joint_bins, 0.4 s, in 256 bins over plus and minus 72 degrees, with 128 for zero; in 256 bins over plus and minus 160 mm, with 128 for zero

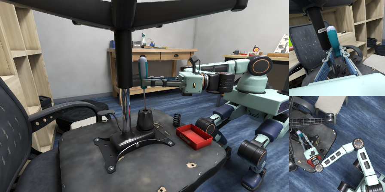R joints 45 99 91 116 -9 -97 85, 703 -32 773, 90 -44 1, -44 -90 1, 21. Torso joints 24. Base. Camera 942 390 886, -45 -83 -33, -88 47 0

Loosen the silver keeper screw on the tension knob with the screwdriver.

134 128 127 131 128 138 129 0 128 128 128 128
